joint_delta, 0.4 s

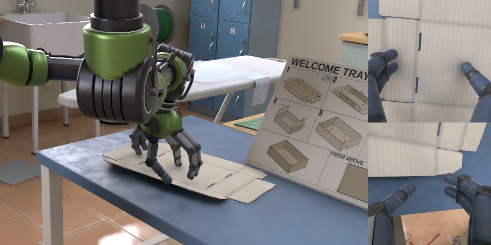R joints -26 -2 94 15 -92 101, 403 -94 50, 7 -42 -90, 28 -86 42, 43, tips 0 -30 146, 12 30 146, -12 30 146. L joints -15 1 82 37 -57 85, 527 69 20, 36 6 -93, 4 -100 -4, 98, tips 0 58 145, 12 -56 146, -12 -58 146. Torso joints 766. Base. Camera -460 -764 504, 76 58 -30, 62 -78 5

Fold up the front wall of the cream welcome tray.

R531506479513531498502t500499500i500501500m500501500 L492504477480504504498t500499501i500500500m500502500 T499 B500500500
